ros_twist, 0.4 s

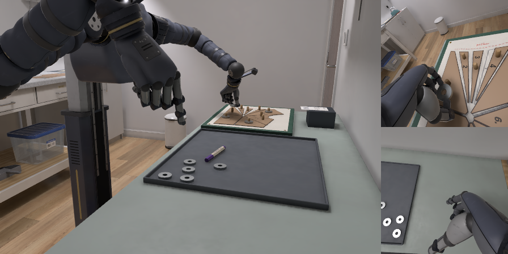R 426 -456 255, -26 48 -84, 88 -23 -41, 72, tips 15 -12 123, 15 106 124, 6 44 75, -10 40 66, -21 39 60. L 341 550 55, 14 11 -98, 64 -77 0, 20, tips 17 -22 106, 17 -70 108, 7 -45 65, -10 -42 57, -22 -41 53. Base. Camera 687 -977 363, -34 90 -26, 94 35 0

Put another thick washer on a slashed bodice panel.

right_twist: {linear: {x: 0.000, y: 0.000, z: 0.000}, angular: {x: 0.00, y: 0.00, z: 0.00}}
right_gripper: {position: 0.072}
right_thumb: {thumb_x: 0.000, thumb_y: 0.000, thumb_z: 0.000}
right_index: {index_x: 0.000, index_y: 0.000, index_z: 0.000}
right_middle: {middle_x: 0.000, middle_y: 0.000, middle_z: 0.000}
right_ring: {ring_x: 0.000, ring_y: 0.000, ring_z: 0.000}
right_little: {little_x: 0.000, little_y: 0.000, little_z: 0.000}
left_twist: {linear: {x: -0.076, y: 0.060, z: -0.019}, angular: {x: -0.01, y: 0.01, z: 0.19}}
left_gripper: {position: 0.005}
left_thumb: {thumb_x: 0.000, thumb_y: 0.000, thumb_z: 0.000}
left_index: {index_x: 0.000, index_y: 0.000, index_z: 0.000}
left_middle: {middle_x: 0.000, middle_y: 0.000, middle_z: 0.000}
left_ring: {ring_x: 0.000, ring_y: 0.000, ring_z: 0.000}
left_little: {little_x: 0.000, little_y: 0.000, little_z: 0.000}
cmd_vel: {linear: {x: 0.000, y: 0.000}, angular: {z: 0.000}}
